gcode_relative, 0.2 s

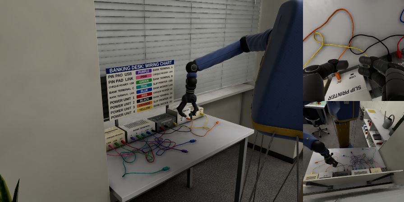R 639 -505 98, 9 3 -100, 73 68 8, 25, tips 0 -24 159, 15 23 160, -15 23 160. Camera 118 1081 721, 44 -85 -29, -89 -45 -2

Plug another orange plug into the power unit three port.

G91 G1 X-39.9 Y-44.6 Z2.0 A-1.0 B0.2 C-9.4 S25.2
